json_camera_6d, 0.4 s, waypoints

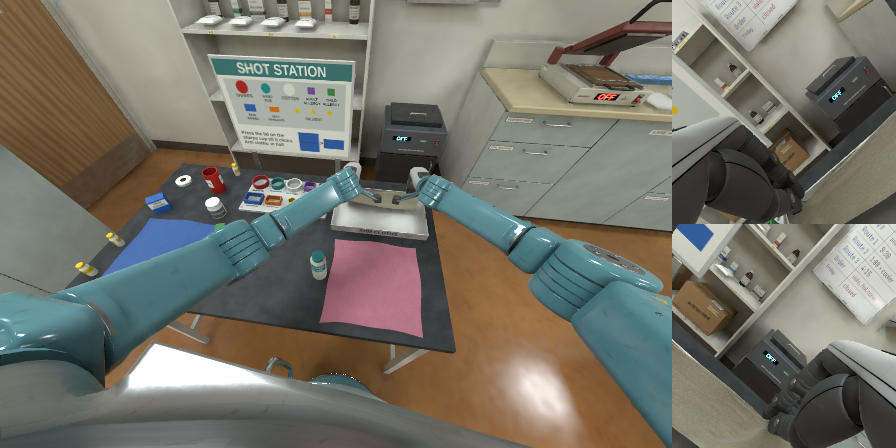R 243 -107 732, 6 32 95, 13 -94 31, 0, tips 13 42 122, 22 47 125, 4 54 123. L 57 -125 748, 4 32 94, -12 94 -32, 0, tips 12 -40 125, 21 -45 124, 4 -48 126. Base. Camera 608, 0 -63 -78
{"right": {"position": [0.243, -0.107, 0.732], "rotation": [-0.990, -0.106, 0.095, 0.130, -0.942, 0.311], "gripper": 0.000, "thumb": [0.013, 0.042, 0.122], "index": [0.022, 0.047, 0.125], "middle": [0.004, 0.054, 0.123]}, "left": {"position": [0.057, -0.125, 0.748], "rotation": [0.991, 0.104, -0.081, -0.125, 0.940, -0.317], "gripper": 0.000, "thumb": [0.012, -0.040, 0.125], "index": [0.021, -0.045, 0.124], "middle": [0.004, -0.048, 0.126]}, "base": [0.000, 0.000, 0.000]}

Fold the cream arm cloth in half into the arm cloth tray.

{"right": {"position": [0.239, -0.073, 0.729], "rotation": [-0.990, -0.106, 0.094, 0.134, -0.913, 0.385], "gripper": 0.000, "thumb": [0.019, 0.071, 0.108], "index": [0.018, 0.025, 0.113], "middle": [0.005, 0.050, 0.120]}, "left": {"position": [0.052, -0.091, 0.745], "rotation": [0.991, 0.101, -0.082, -0.126, 0.911, -0.392], "gripper": 0.000, "thumb": [0.020, -0.078, 0.105], "index": [0.019, -0.028, 0.114], "middle": [0.006, -0.035, 0.118]}, "base": [0.000, 0.000, 0.000]}
